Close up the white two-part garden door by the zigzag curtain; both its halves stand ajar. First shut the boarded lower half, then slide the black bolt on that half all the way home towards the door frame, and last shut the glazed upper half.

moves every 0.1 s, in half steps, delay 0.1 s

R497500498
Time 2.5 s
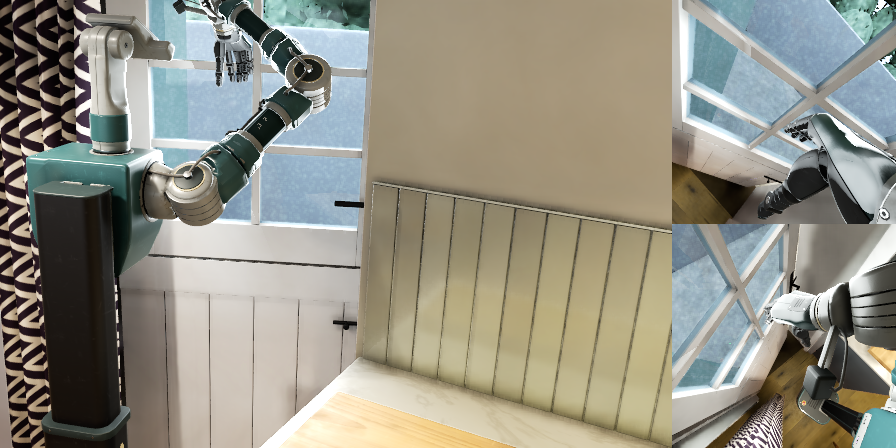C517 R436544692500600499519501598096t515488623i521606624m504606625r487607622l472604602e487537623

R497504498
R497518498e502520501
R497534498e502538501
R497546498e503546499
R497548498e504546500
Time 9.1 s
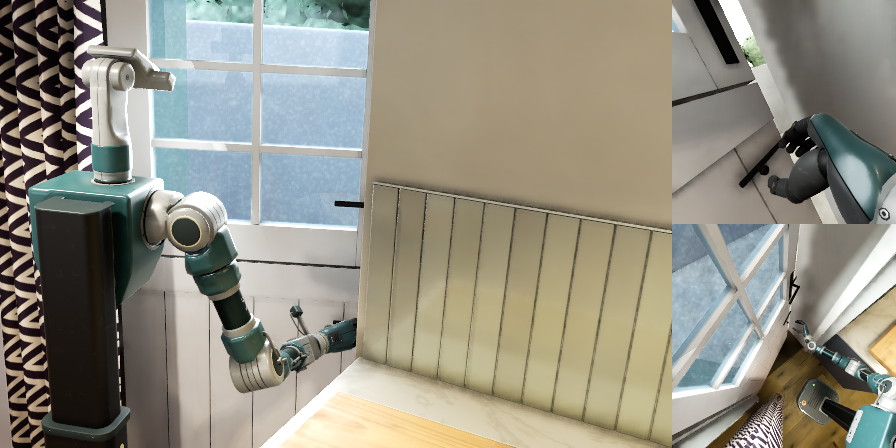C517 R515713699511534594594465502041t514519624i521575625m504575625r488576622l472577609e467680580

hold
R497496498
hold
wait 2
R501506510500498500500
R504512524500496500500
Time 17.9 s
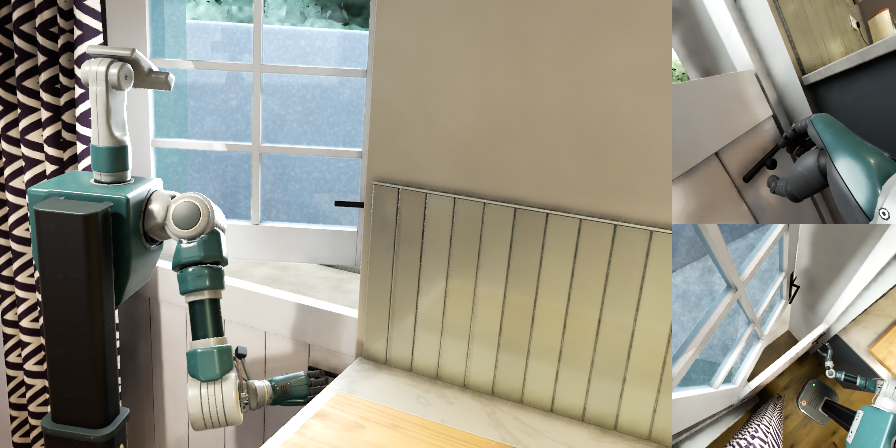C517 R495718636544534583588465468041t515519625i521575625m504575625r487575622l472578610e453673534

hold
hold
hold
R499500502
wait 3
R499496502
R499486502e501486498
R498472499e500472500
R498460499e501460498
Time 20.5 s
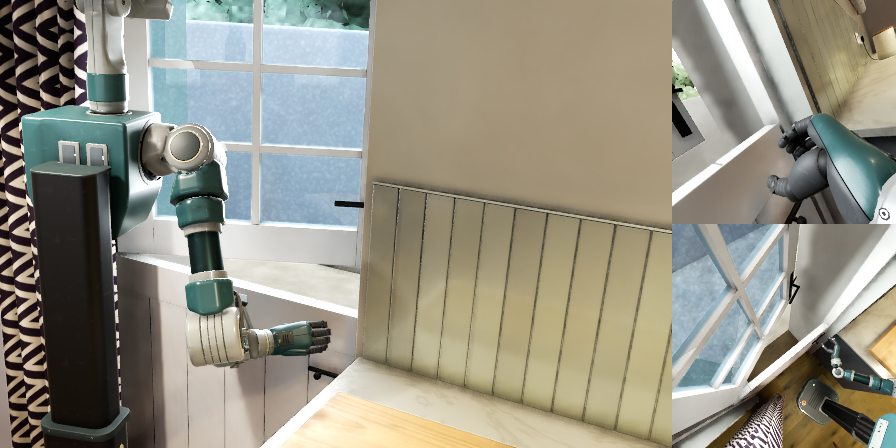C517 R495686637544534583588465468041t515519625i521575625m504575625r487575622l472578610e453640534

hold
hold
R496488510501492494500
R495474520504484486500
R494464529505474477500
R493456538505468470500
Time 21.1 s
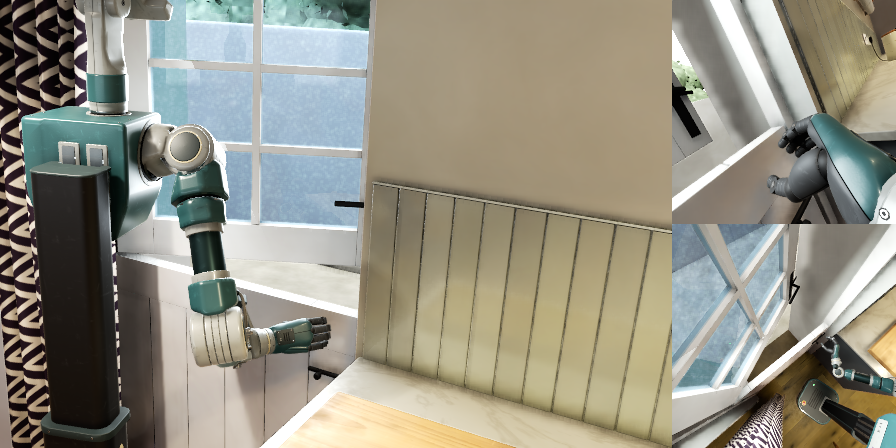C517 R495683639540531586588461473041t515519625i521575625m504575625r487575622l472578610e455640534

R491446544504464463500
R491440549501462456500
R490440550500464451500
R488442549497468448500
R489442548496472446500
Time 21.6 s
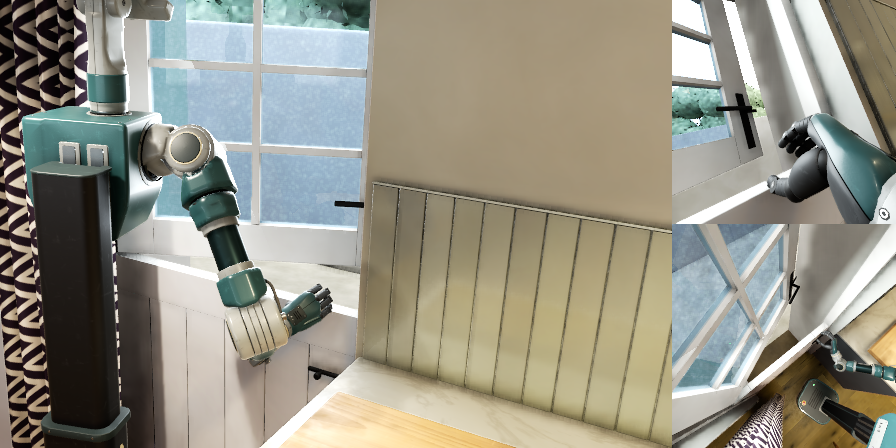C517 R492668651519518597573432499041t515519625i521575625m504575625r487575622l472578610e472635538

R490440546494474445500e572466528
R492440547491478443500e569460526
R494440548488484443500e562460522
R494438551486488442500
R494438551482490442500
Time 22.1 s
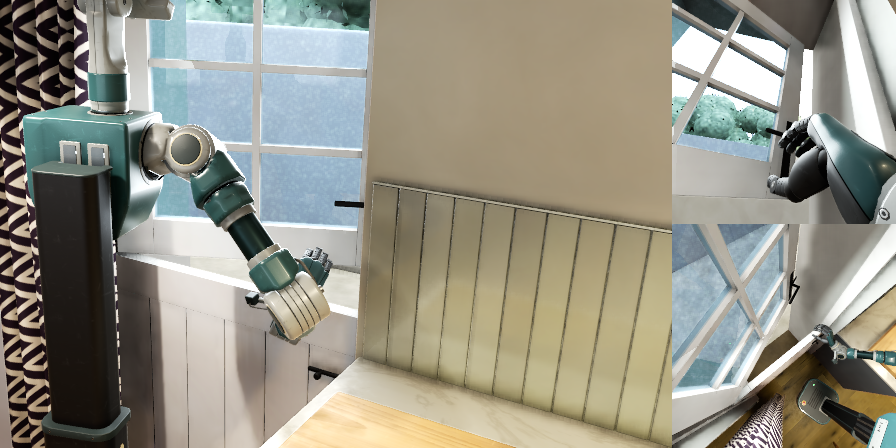C517 R490653664506519598528405517041t515519625i521575625m504575625r487575622l472578610e490627544

R500436554478494444500
R505434557473498448500
R510436560469502455500
R515440559466506465500e502504515
R515448552470508477500e458556519
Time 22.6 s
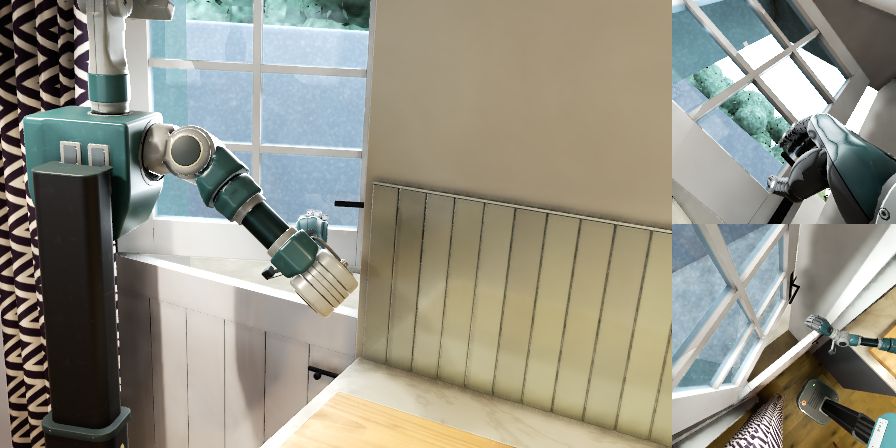C517 R492637680515536592479410539041t515519625i521575625m504575625r487575622l472578610e500618549

R512458538479506492500e398610531
R511470528485506502500e362628556
R512476526485508505500e385594575
R514480527484508507500e430552579
R518480528484508507500e462526573
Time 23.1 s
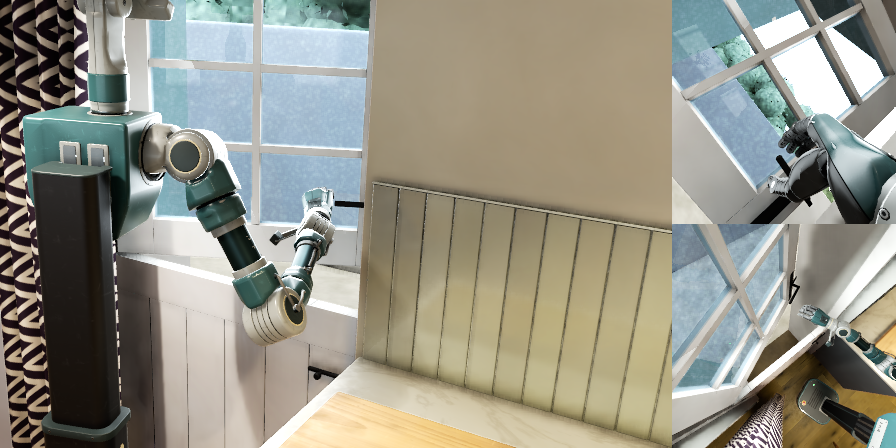C517 R496627690524553581474423558041t515519625i521575625m504575625r487575622l472578610e475642561

R526474537479512511500e477514594
R537464554468518518500
R541460559461520521500
R539468550465520518500
R531478533472516515500
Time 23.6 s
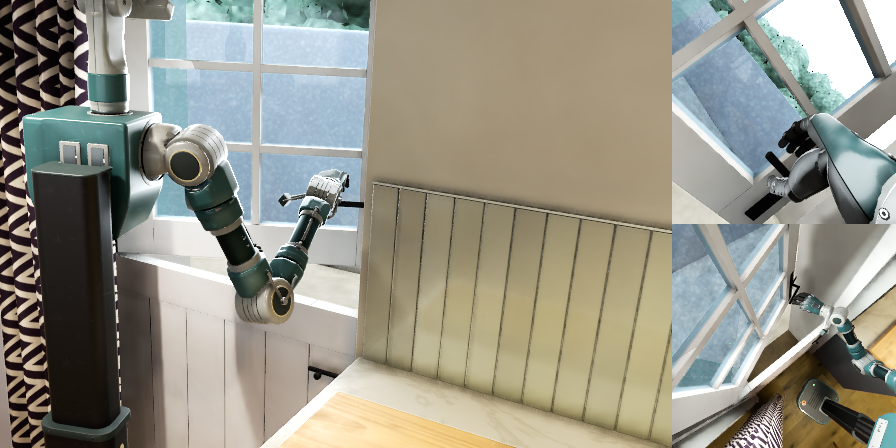C517 R505621702525574562492437578041t515519625i521575625m504575625r487575622l472578610e470644591

R521484520479510511500
R511488512487506506500
hold
hold
hold
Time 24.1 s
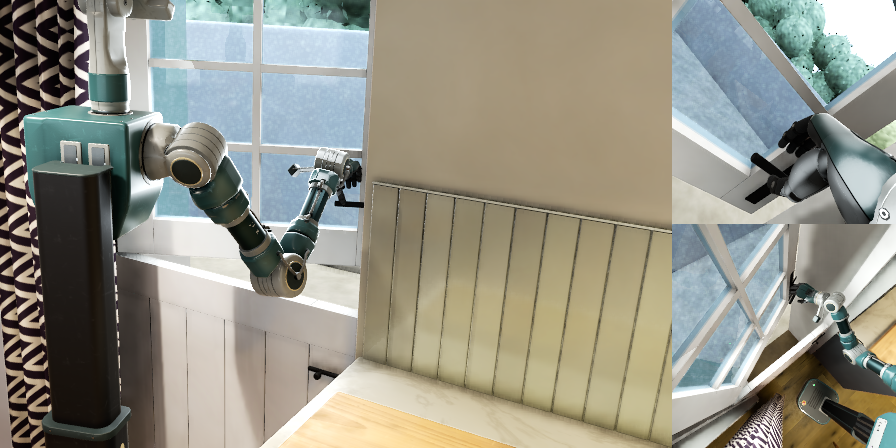C517 R511617708523585546505451587041t515519625i521575625m504575625r487575622l472578610e475637605

R497498498
hold
hold
R496496495
hold
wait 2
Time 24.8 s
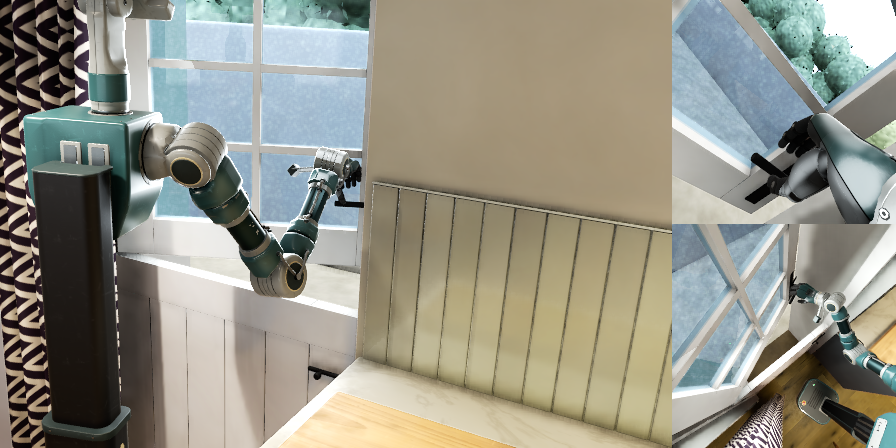C517 R511617708524585547504451587041t515519625i521575625m504575625r487575622l472578610e475637605

R501508506497500498500
R507520511494500499500
R513530517492500497500
R514534518490502496500
R514534518492502497500
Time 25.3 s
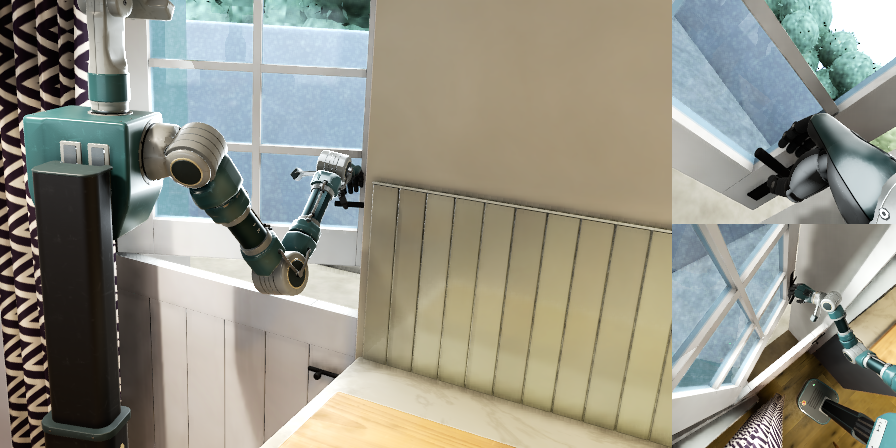C517 R514623710525587542504456590041t515519625i521575625m504575625r487575622l472578610e476637606

R511532516t500504500i500497500m500497500r500497500l500498500
R509528512498500499500t500506500i500495500m500495500r500495500l500496500
R505524510i500495500m500495500r500495500
R503516507t500505500i500495500m500495500r500495500l501496500
R500510504t500505500i500495500m500495500r500495500l501495500
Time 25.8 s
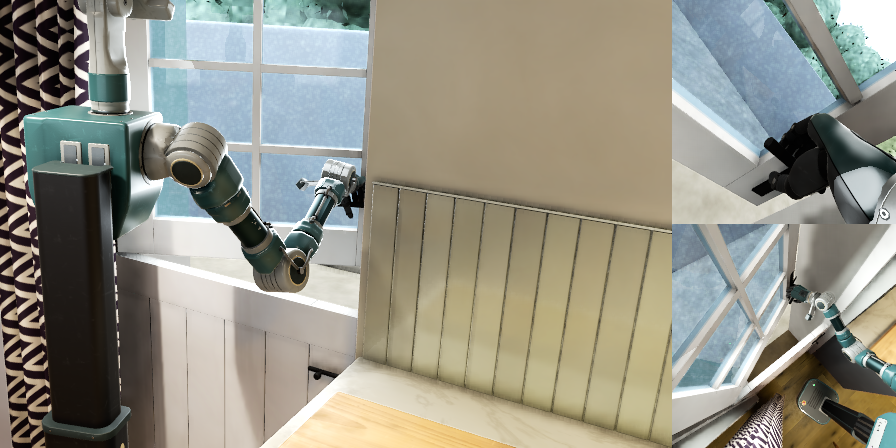C517 R517631715526588539504459591031t515524625i521570625m504570625r488570622l472574610e476636607

R497504501t500505500i500495500m500495500r500495500
Rt500505500i500494500m500495500r500495500l500495500
Rt500505500i500494500m500495500r500495500l500495500
Rt500505500i500494500m500495500r500495500l500495500
Rt500505500i500494500m500495500r500495500l500494500
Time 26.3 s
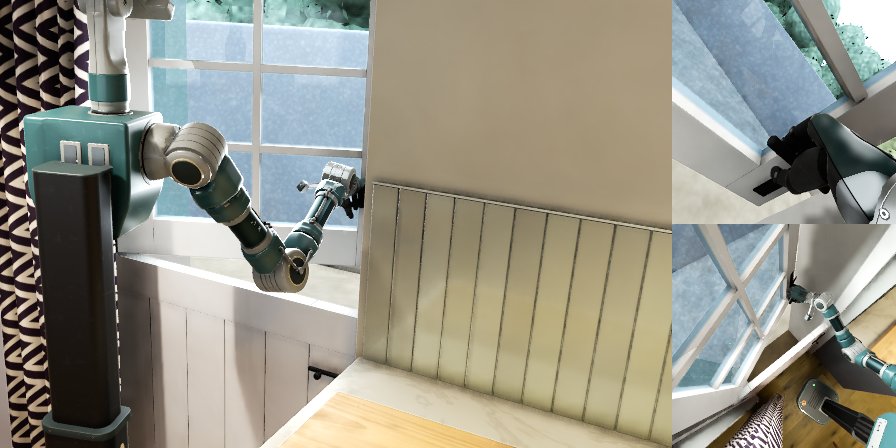C517 R517632715526588539504459591014t515532625i521561626m504562625r488562622l473566610e476636607

Rt499505500i500494500m500495500r500495500l500494500
R498504499t499505500i500494500m500494500r500494500l500494500
R500516496499500494500t500505500i500494500m500494500r500494500l500494500e494504499
R503528492497498489500t500506500m500494500r500494500l500497500
R505540484497500482500t501508497i499494498m500497499
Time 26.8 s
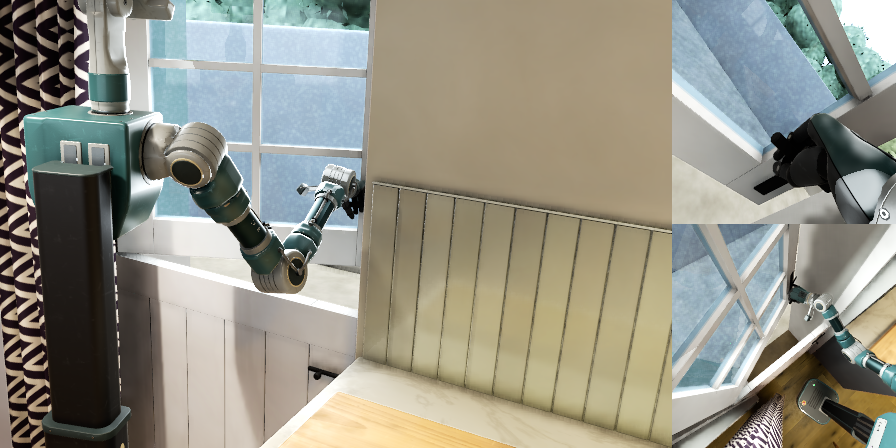C517 R518634715528588539502459591000t515540625i521553626m504553626r487553622l472558610e475636607

R510550473494502475500t502520492i499487495m501495497r500494500l500497499
R513556461493504470500t504527486i498483492m501494496l500497499
R514554450492504467500t502517493i499488495m500497498l500498499
R513544437492506467500t501507497i497493497m500499499
R512534427489508468500t500497501i497500500m499500500l500501500
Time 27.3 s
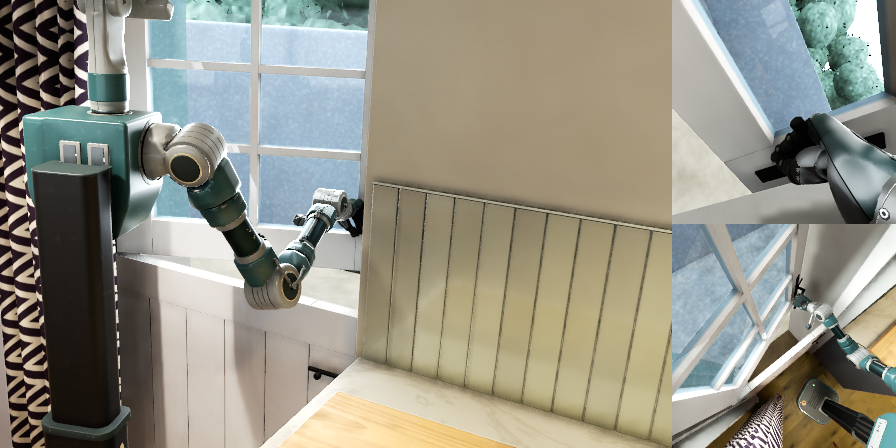C517 R521647706550580533495465594000t514547622i524549625m504551625r487547622l472555609e473641597

R510528419489510468500t501498500
R508524415488510469500
R504520413489512472500e460522435
R503518412489512472500t501500500e454520438
R501514411488512474500i500499499r500502500
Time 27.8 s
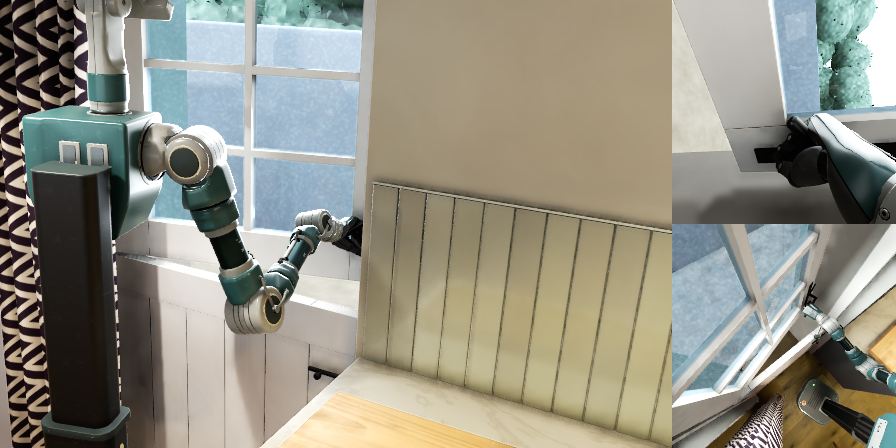C517 R524652684573565520495476597000t513544623i522551626m503551625r487547622l472556609e465647579

R499512410490514475500m501500500r500504500
R498510409489514477500i500499500e458506434
R491506412490512482500e477496427
R481504417497508493500e481490425
R469502424502504504500m500499500e480486422
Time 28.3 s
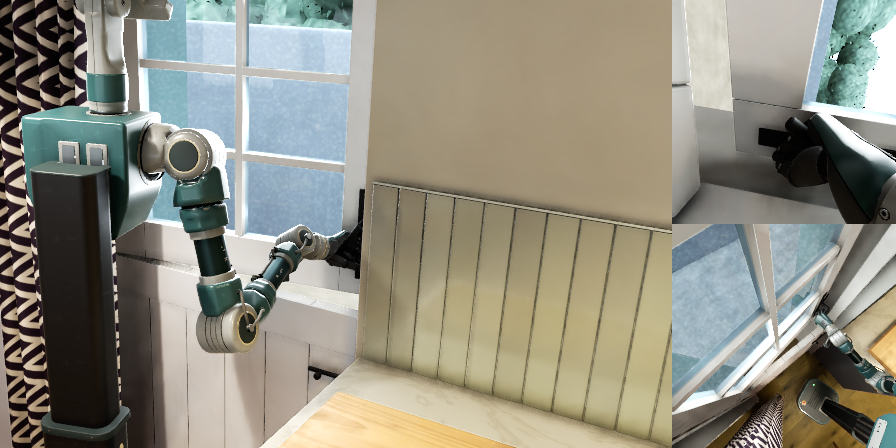C517 R523654661586550506501487599000t514544623i523551626m504552625r487550622l472556609e455650562

R462502425505502508500i499498499r500496500e488478417
R462502429504502509500e487476419
R466502437504502509500e491474426
R472504447505500508500r500503499e499472433
R480504457505500508500e496476446
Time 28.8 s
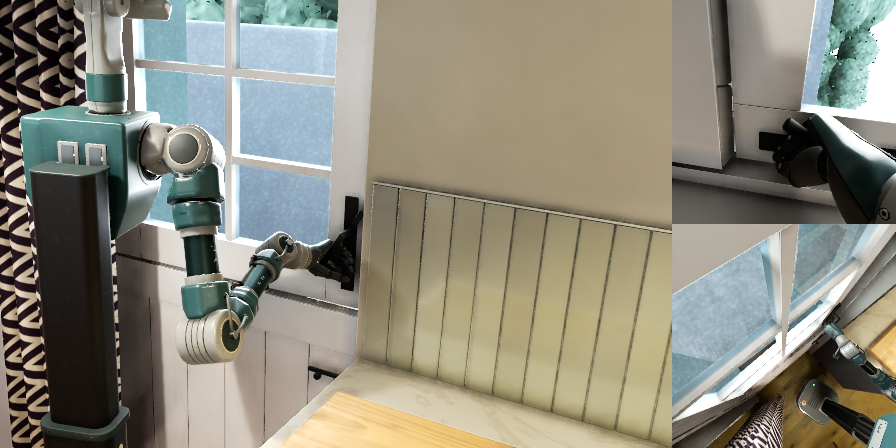C517 R512655644584554506503485599000t514544623i522551626m504551625r487547622l472556609e450645542

R486502465r500499500e493480463
R491502476503500507500r500502500e501484472
R497502486e513486480
R501502491r500498500e513490487
Re506492490
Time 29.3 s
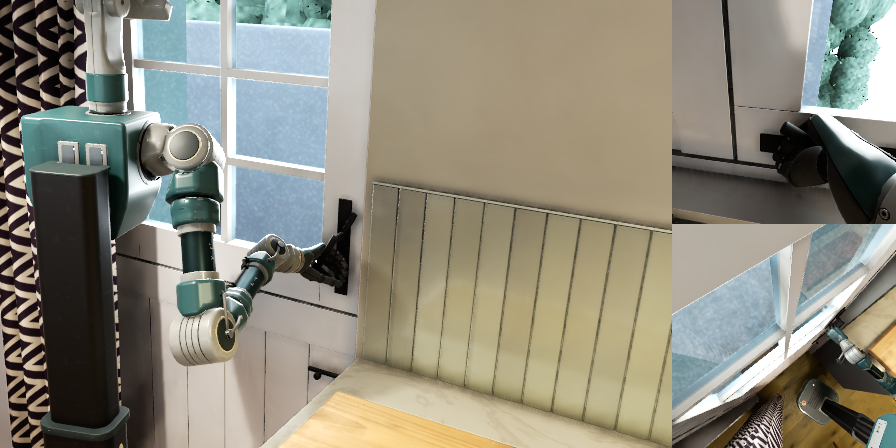C517 R508655639582556506504484599000t514544623i522551626m504551625r487550621l472556609e448641533

hold
Rt500500499i500498500
R499498494506498506500l501500500
R491492504510496511500
R479484508514494516500l500501500
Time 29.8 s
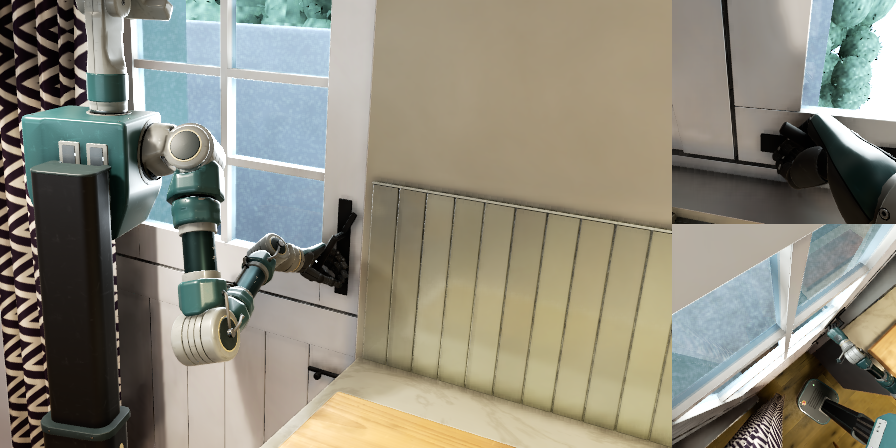C517 R508655639581558505504484599000t514543622i522552626m504551625r487547622l472556609e449640533

R464476508517490522500
R454470509519488526500t500501500
R453468508520488529500i499497499
R458470507522490530500
R469476509520492532500t501505499i499495498
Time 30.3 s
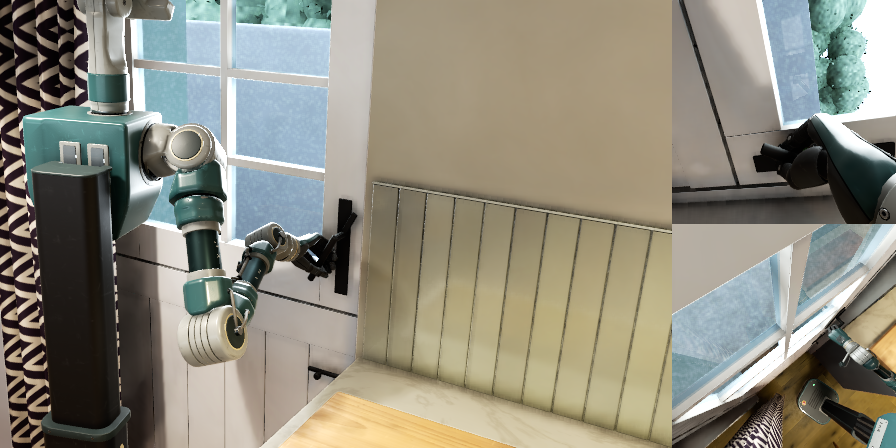C517 R499649642566572521502471596000t514542623i522553626m504551625r487547622l472557609e452638530

R474478508520492532500t502520492i498486494m500496498
R477478507520492532500t505532483i497479490m501492495l501499500
R480476506520492532500t505534481i497477489m501491495
R480474506522494533500
R481472507522494533500t505531483i497476488l500499500
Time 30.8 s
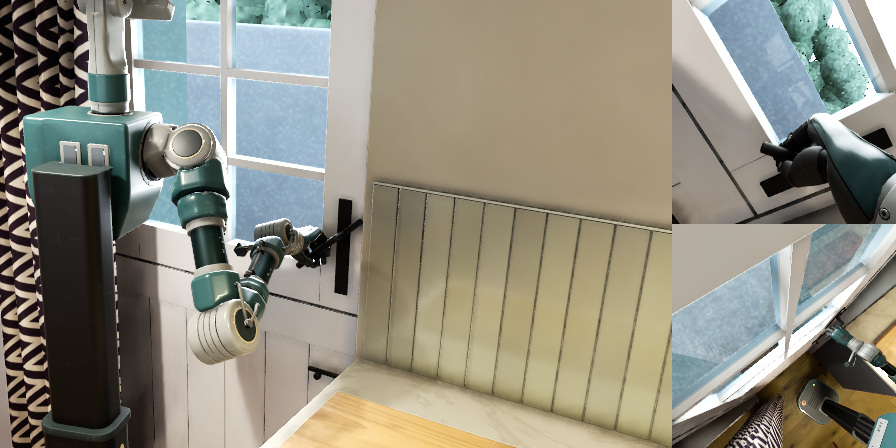C517 R493645645540583538508455589000t515546622i521553626m505550624r487547622l473556609e458634526

R482470506520496532500i498475488
R486472503518498532500
R487472502515498533500l500499500
R487470502517496534500
R488468500517496534500
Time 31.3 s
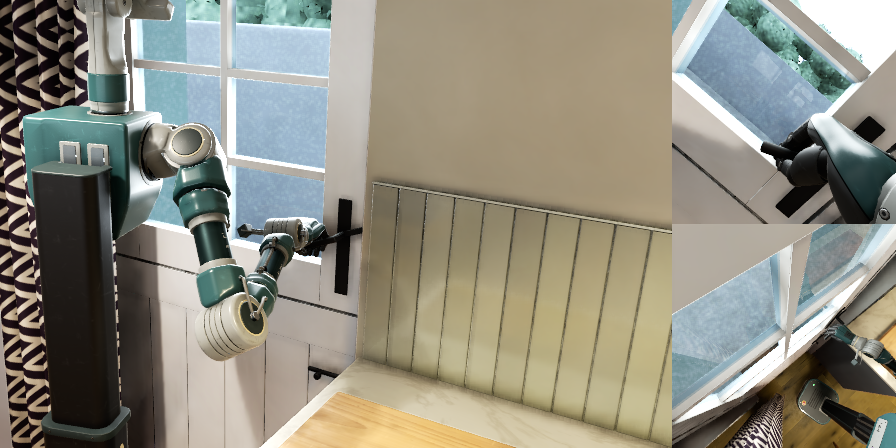C517 R488639647513584553522445581000t515546622i521553626m505549624r487547622l472555609e462630523

R492468497518498532500
R493470496516498531500
R494472494515498528500t503530483i497474487l501499500
R497476493513498525500
R497480493509498520500
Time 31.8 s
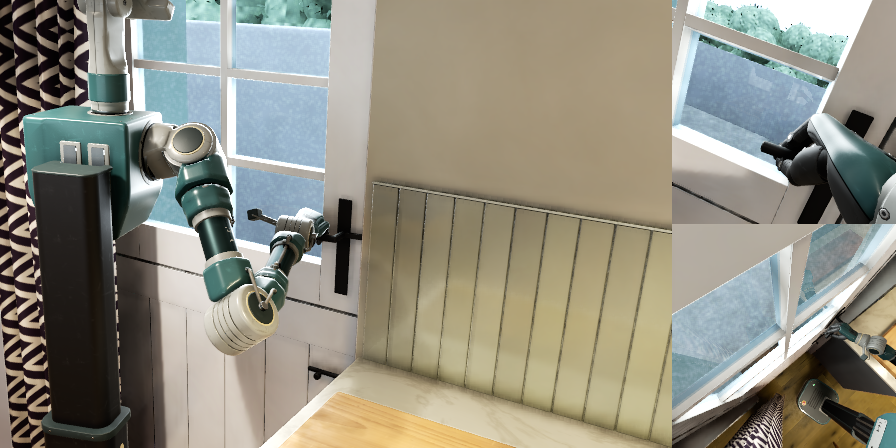C517 R486632648489575565537443573000t515547622i522554626m505549624r487547622l473554609e466625520

R497484493508498514500
R497484493506498509500
hold
R498484492503500499500t505532482i497476489l500499500
hold
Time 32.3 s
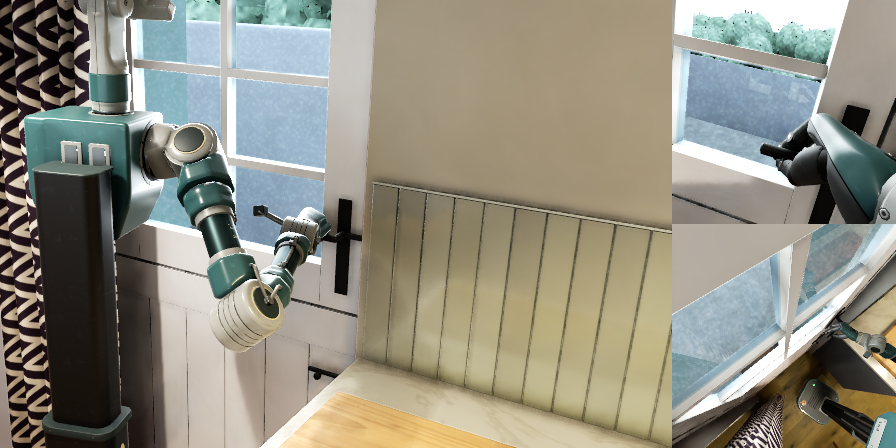C517 R485631648481571568543444571000t515546622i522553626m505549624r487547622l473553609e468622518

hold
R500486493t503520491i498484494m500495498
R498488492502500497500t500504499i500497499m500499500
R497488493500500496500t500499500i501500500m500501500r500501500l500501500
R499490494i501500499m500502499r500502500l500502500
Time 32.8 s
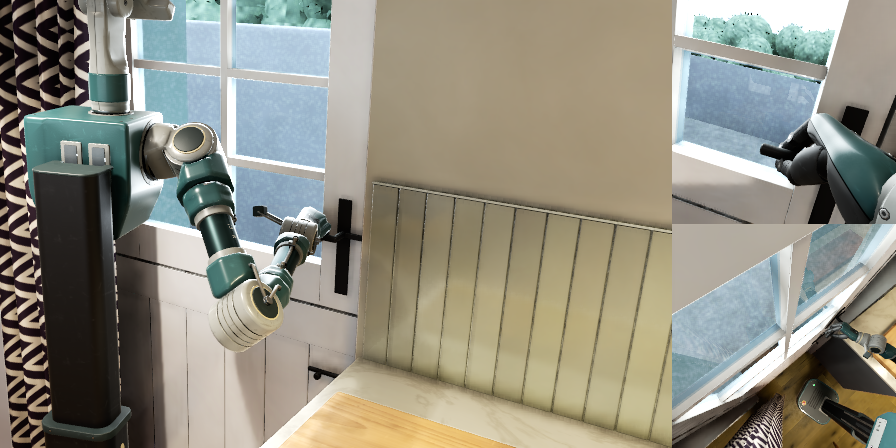C517 R485630648482571568542443571000t515544623i521556627m505550625r487547622l473553609e468622518

R498494496499500497500t500500499i500500499m500502499r500503500l500503500
R498498499498500496500t500501499i500501500m500503500r500503500l500504500
R499500502498500496500t500494500i500509500m500508501r500511501l499509500
R500500500498500496500t500484500i499514499m500514501r500516501l500511500
R503494492t501476500i499516499m500517501r500518500l500515500
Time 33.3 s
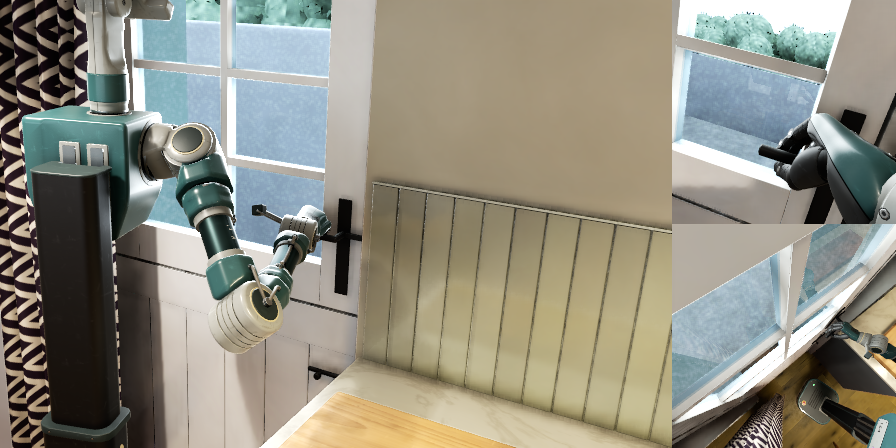C517 R486629648483572568541443571007t514538624i522562627m505557624r487555622l472561609e468623518

R504484482t501496500i500498499m499501500r500503499l500501500
R507474469t500499500i500497499m499501500r500503499l500502500
R511468460t500498500i500501499m500504500r500506500l500505500
R517466449t500489501i500511500m500513501r500511500l500512500e512414446
R522468445t500497500i500503500m500504500r500503500l500503500e503408446
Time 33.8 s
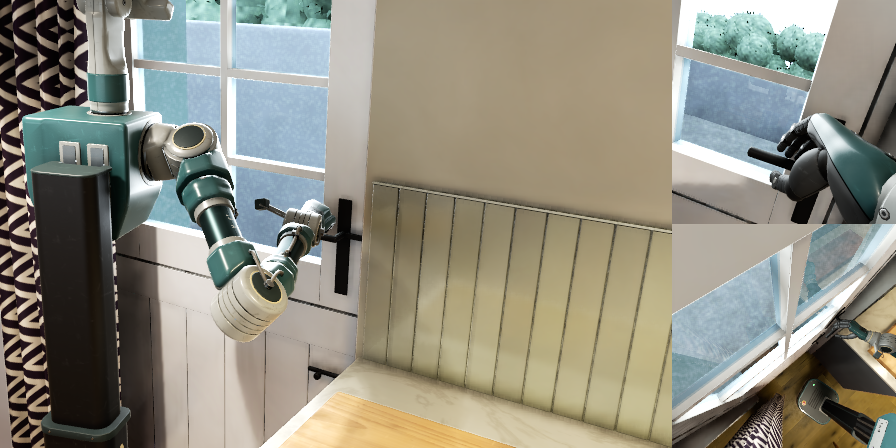C517 R488624640484572567541443571031t515523624i521569625m504569625r487570622l472572609e470613512

R527474446t500495500i500504500m500505500r500505500l500504500e485430456
R529478450t500492500i500508500m500508500r500509500l500508500e457480471
R525484456t500487500i500513500m500513500r500514500l500513500e443524490
R517488466t500491500e444544503
R513492475500498500500e460540508
